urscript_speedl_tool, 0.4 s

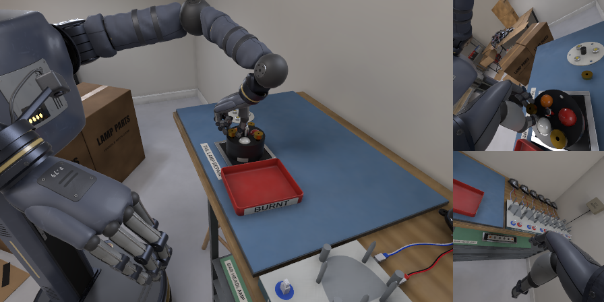R -132 289 195, 0 100 0, 98 0 -18, 96, tips 15 -12 123, 21 106 124, 4 106 125, -13 107 122, -28 104 102. L 20 392 632, 0 100 0, 84 -1 -55, 22, tips 15 -28 124, 24 -65 126, 6 -65 126, -10 -40 66, -21 -39 60. Base. Camera 497, 1 59 81, 100 -1 0

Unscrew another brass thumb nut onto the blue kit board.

speedl(in_tool([0.000, 0.000, 0.000, 0.00, 0.00, 0.00]), a=5) # right
rq_move(0) # right
set_thumb([0.000, 0.000, 0.000]) # right
set_index([0.000, 0.000, 0.000]) # right
set_middle([0.000, 0.000, 0.000]) # right
set_ring([0.000, 0.000, 0.000]) # right
set_little([0.000, 0.000, 0.000]) # right
speedl(in_tool([0.000, 0.000, 0.000, 0.00, 0.00, 0.00]), a=5) # left
rq_move(250) # left
set_thumb([0.005, -0.038, -0.012]) # left
set_index([-0.004, 0.024, -0.006]) # left
set_middle([0.000, 0.022, -0.008]) # left
set_ring([0.000, -0.002, -0.005]) # left
set_little([-0.001, 0.000, -0.005]) # left
set_base([0.000, 0.000, 0.000])
